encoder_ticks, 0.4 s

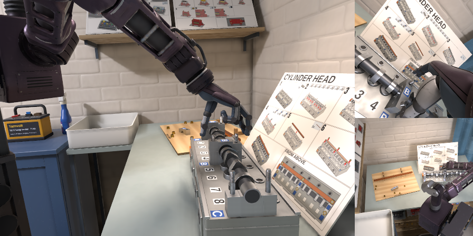R joints 55 120 -85 118 49 -42 76, 257 -552 147, -2 -2 -100, 65 -76 0, 81, tips 13 -10 103, 20 88 105, 6 89 105, -8 34 56, -18 33 50. Torso joints 692. Base. Camera -203 -811 294, 74 64 -21, 65 -76 -5
2673,3414,1076,3394,2609,1572,2916,81,13,-10,103,20,88,105,6,89,105,-8,34,56,-18,33,50,692,0,0,2048

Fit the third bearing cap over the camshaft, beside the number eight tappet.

2649,3440,1210,3441,2745,1548,2764,81,13,-11,103,20,89,105,6,89,105,-8,34,56,-18,33,50,692,0,0,2048
